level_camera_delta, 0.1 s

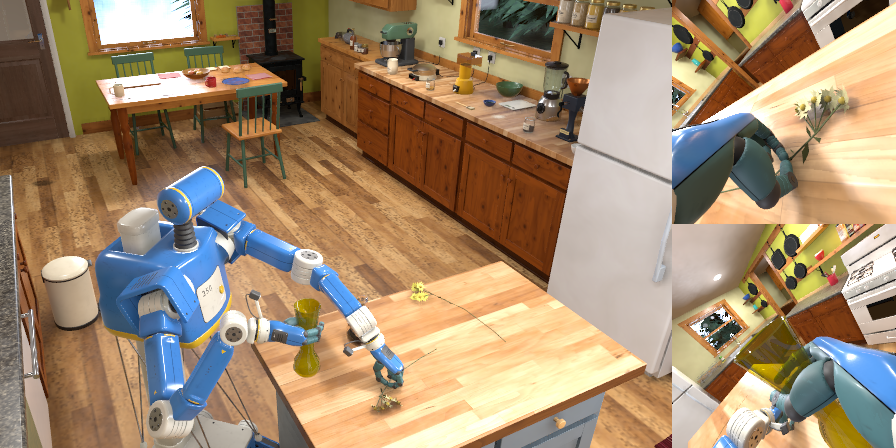R -51 982 1266, 67 23 70, 70 9 -70, 3, tips 16 34 121, 21 58 123, 4 47 121. L 159 1279 1348, 0 100 0, -89 0 46, 0, tips 18 -37 106, 19 -51 107, 7 -44 66. Base. Camera 1276, 0 47 88, 100 0 0

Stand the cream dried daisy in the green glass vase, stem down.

R500499500500500500497t505526490i500488496m500497499 L500500500t500497499i500502498m500500498 B500500500
